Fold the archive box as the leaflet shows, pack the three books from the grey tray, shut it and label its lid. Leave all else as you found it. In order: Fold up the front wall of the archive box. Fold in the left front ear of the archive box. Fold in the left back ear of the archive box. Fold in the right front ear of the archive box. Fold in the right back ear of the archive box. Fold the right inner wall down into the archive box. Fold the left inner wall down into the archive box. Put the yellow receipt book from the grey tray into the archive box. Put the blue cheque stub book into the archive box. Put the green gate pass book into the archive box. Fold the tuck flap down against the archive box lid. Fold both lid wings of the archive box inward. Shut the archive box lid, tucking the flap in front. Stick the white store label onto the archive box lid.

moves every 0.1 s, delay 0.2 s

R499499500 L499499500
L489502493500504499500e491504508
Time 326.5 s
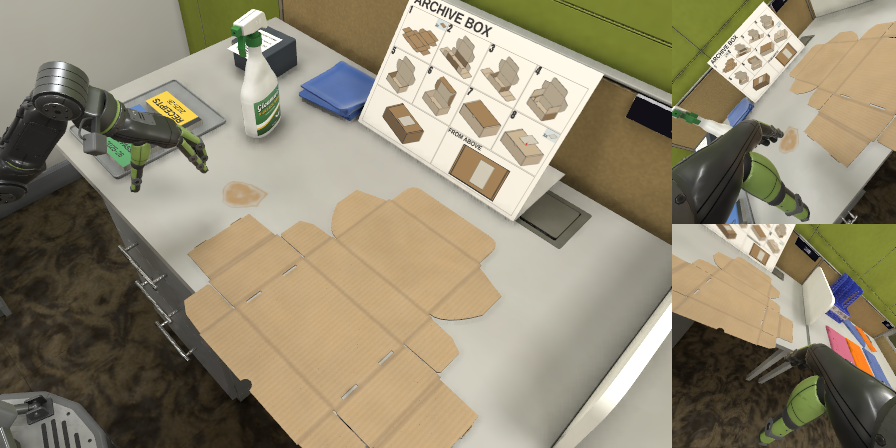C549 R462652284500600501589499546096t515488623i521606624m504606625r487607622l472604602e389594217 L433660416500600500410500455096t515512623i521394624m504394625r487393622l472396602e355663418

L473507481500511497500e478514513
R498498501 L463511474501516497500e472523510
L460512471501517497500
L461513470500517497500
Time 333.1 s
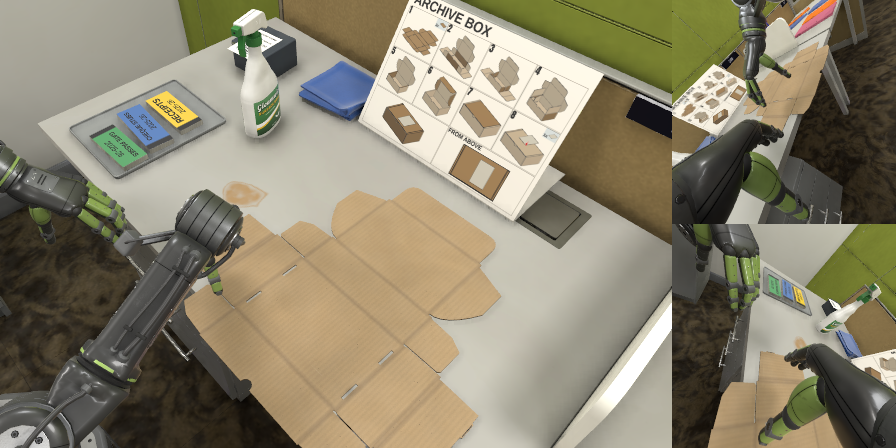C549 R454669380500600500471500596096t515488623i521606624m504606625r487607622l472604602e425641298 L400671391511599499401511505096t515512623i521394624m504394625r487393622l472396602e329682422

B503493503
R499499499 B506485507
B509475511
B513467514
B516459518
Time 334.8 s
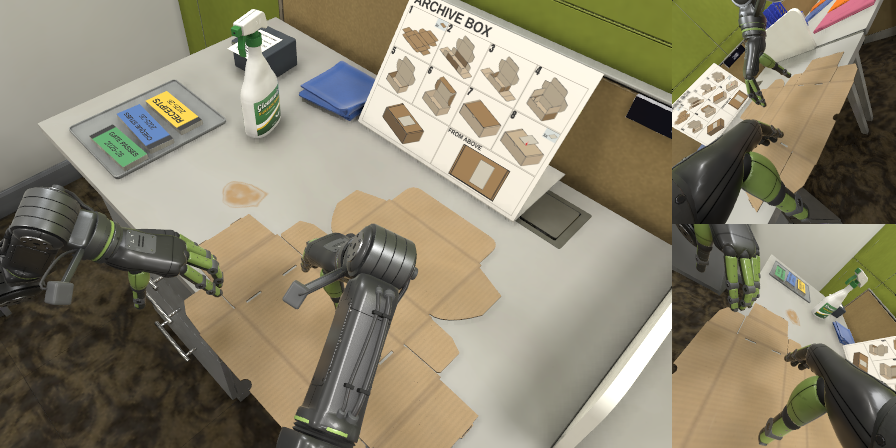C549 R502669364500600500450500587096t515488623i521606624m504606625r487607622l472604602e491641278 L447671362510599502402510482096t515512623i521394624m504394625r487393622l472396602e370682377

B512470513
B508478509
B505487505
hold
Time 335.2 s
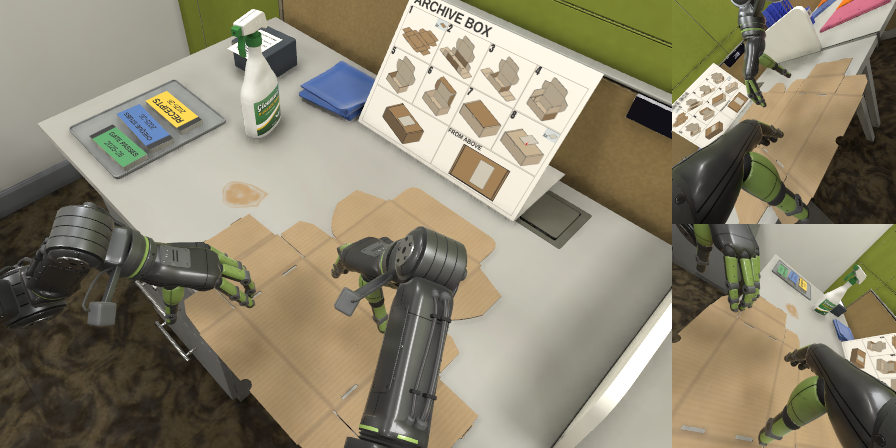C549 R514669362500600500445500584096t515488623i521606624m504606625r487607622l472604602e508641276 L459671357510599502403510477096t515512623i521394624m504394625r487393622l472396602e381682368

hold
hold
hold
hold
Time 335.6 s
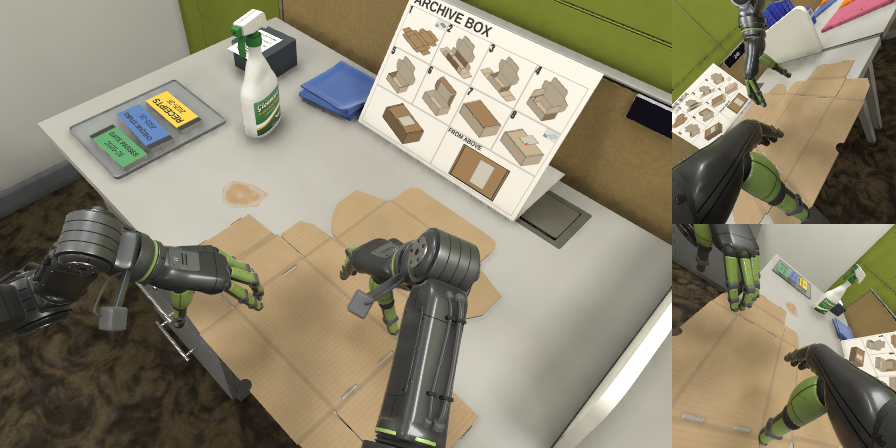C549 R516669362500600500445500583096t515488623i521606624m504606625r487607622l472604602e511641275 L460671356510599502403511476096t515512623i521394624m504394625r487393622l472396602e384682366

R500499499
Li499500500m500510500r500504501
Li497500500m500534493r500524499l501512505
Li495500500m501554471r501557481l505543504
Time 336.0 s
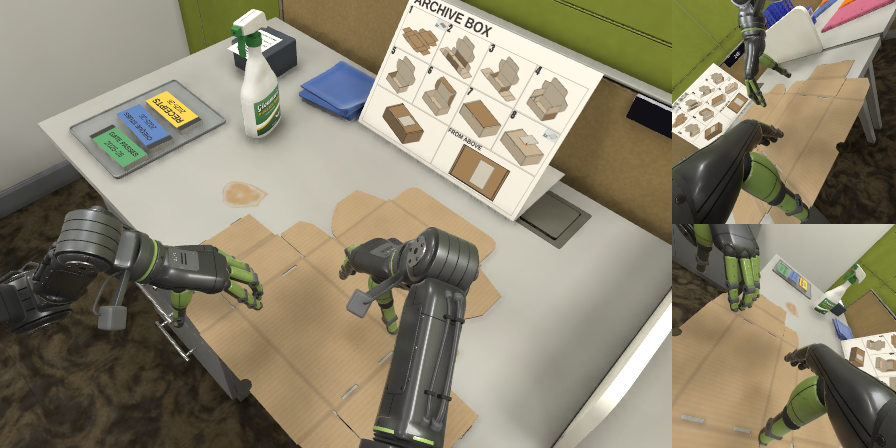C549 R516669362500600500445500583096t515488623i521606624m504606625r487607622l472604602e511641275 L461671356510599502403511476096t515512623i521394624m504394625r487393622l472396602e384682366

Li495500500m502548457r502558455l507562480
Lm502525463r502536452l505548456
Lm501507481l502520459
Lm500502493r501501490l500502478
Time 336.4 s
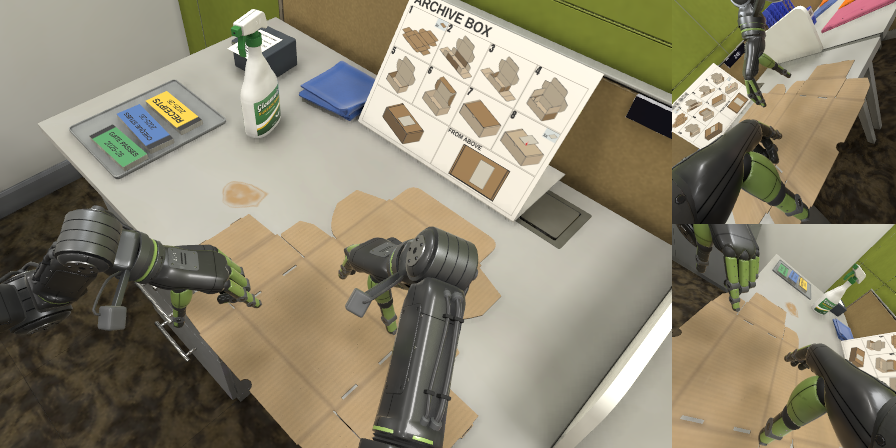C549 R516669362500600500445500583096t515488623i521606624m504606625r487607622l472604602e511641275 L460671356510599502403511476075t515512623i516395624m505449597r489451601l476442604e384682366

Lm500500495l501500495
Lm500500496r500500498l501500498
R500502499 L499501498500500499500t500495502i500510502r500499495l500499497
R504515496 L497511493502500493500t500488502l500499497
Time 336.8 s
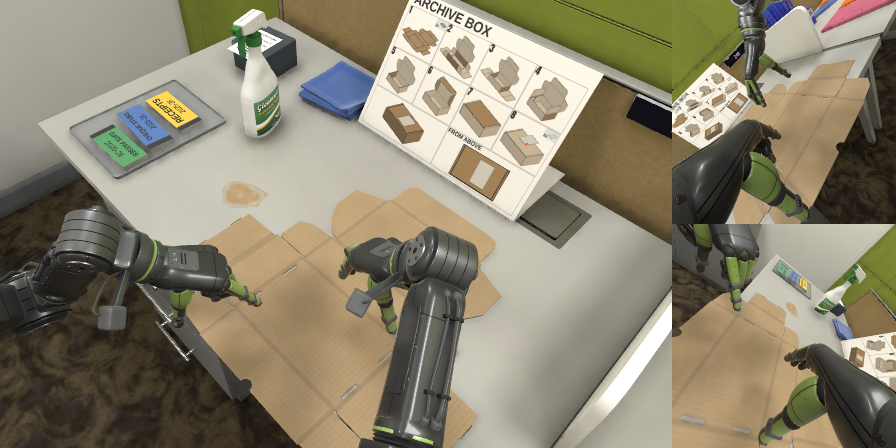C549 R516669362500600500445500583096t515488623i521606624m504606625r487607622l472604602e511641275 L460671356510599502403511476072t515512623i515395624m506457577r490460571l478462563e384682366

R507528493 L494522489504500486500t500488501i500513500r500500497
R508532492 L493526488504500484500t500489499i500512493
R506530494501499500500 L494526490504500486500t500491494i500511488
R505527495 L497526493t500489487i500504492
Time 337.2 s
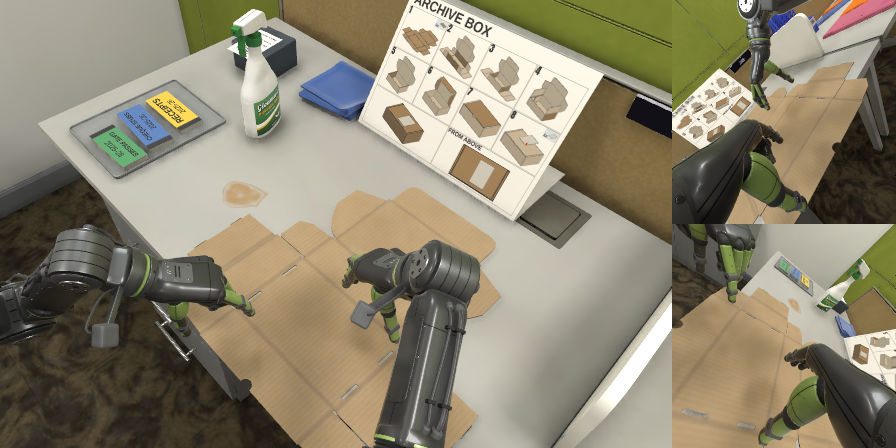C549 R517676361500600500445500583096t515488623i521606624m504606625r487607622l472604602e511644273 L460676354521598505405521477055t515502625i515406625m506456574r490460566l479461560e374687361

R504524496 L501527497501500498500t500496493i500503493
R502520498 L504525502t499498494
R500516499 L505521505t499498498i500503498
R499512499 L509512508t500494498i500505500m500500498r500500498l500500498
